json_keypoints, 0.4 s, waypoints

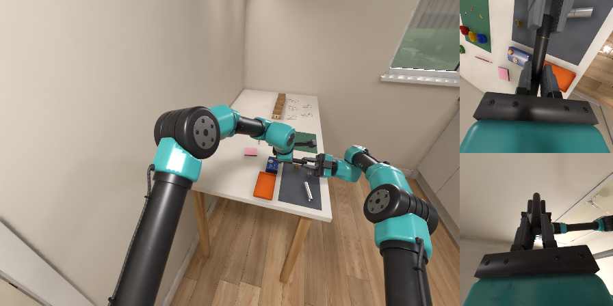R 788 -104 178, -12 98 12, -75 -1 -66, 19. L 773 -30 197, 49 -24 -84, -87 -5 -50, 19. Camera 54 24 717, 78 22 -59, 27 -96 0
{"right": {"points": [803.1, -222.3, 163.2, 802.8, -103.9, 190.7, 773.7, -104.3, 165.2]}, "left": {"points": [713.9, -0.2, 297.0, 756.1, -30.5, 187.1, 790.0, -28.5, 206.5]}}

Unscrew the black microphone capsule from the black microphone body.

{"right": {"points": [803.7, -224.1, 162.9, 794.1, -106.4, 186.4, 783.5, -105.6, 169.4]}, "left": {"points": [713.7, 0.4, 297.6, 764.0, -29.1, 192.2, 781.7, -28.0, 202.4]}}
